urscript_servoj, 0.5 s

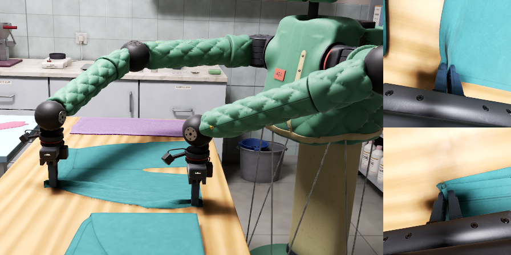R joints 90 17 -107 56 99 -75 68, 1015 -94 816, 0 0 -100, -50 -87 0, 7. L joints 105 45 -124 112 90 -64 34, 709 221 815, 0 0 -100, -50 -86 0, 4. Torso joints 614. Base. Camera 1383 1184 1375, -54 -79 -28, -83 55 4
servoj([1.5673, 0.2923, -1.8688, 0.9740, 1.7318, -1.3125, 1.1834]) # right
rq_move(238) # right
servoj([1.8246, 0.7940, -2.1627, 1.9593, 1.5744, -1.1209, 0.5883]) # left
rq_move(245) # left
set_torso([0.614])
set_base([0.000, 0.000, 0.0000])

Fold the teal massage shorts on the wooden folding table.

servoj([1.5659, 0.2959, -1.8705, 0.9767, 1.7296, -1.3129, 1.1852]) # right
rq_move(237) # right
servoj([1.8209, 0.7934, -2.1624, 1.9593, 1.5785, -1.1213, 0.5874]) # left
rq_move(255) # left
set_base([0.000, 0.000, -0.0002])
